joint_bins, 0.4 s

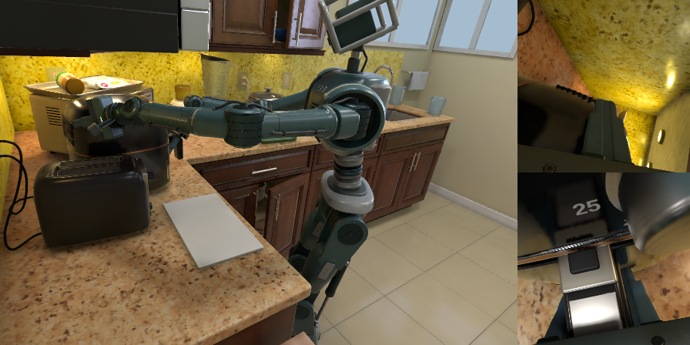R joints 64 9 -51 58 57 -66 -13, 664 -15 100, 40 43 -81, 73 -68 0, 36. L joints 90 36 -95 57 -123 17 -55, 792 272 269, 94 -18 -30, 28 -10 95, 0. Torso joints 487. Base. Camera 215 1058 549, 7 -90 -42, -99 -11 8

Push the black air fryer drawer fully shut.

135 119 125 110 129 123 124 60 127 127 130 129 122 130 132 0 128 128 128 128
